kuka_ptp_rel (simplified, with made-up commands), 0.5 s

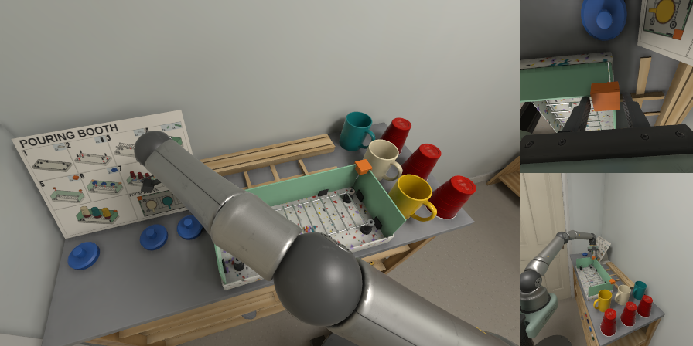R joints -4 59 -38 51 16 88 121, 655 -182 127, -27 -20 -94, 59 -81 0, 47. Torso joints 520. Base. Camera 412 101 682, 22 -58 -78, -94 -35 -1

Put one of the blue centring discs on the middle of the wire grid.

PTP_REL {A1 0.55, A2 -0.46, A3 0.16, A4 -2.89, A5 0.17, A6 2.61, A7 0.31}
GRIP(47.0)
